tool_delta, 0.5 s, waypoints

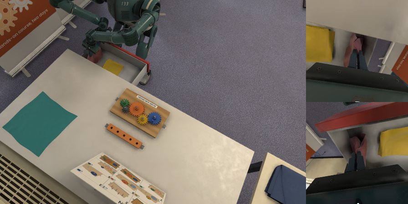R -349 1173 1014, -34 93 -15, 83 23 -51, 4. L -396 1175 934, -27 96 2, -83 -24 50, 4. Base. Camera 1955, 5 90 43, 100 -6 0

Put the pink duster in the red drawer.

R512575531514500496501 L498425531486500498496 B500500500
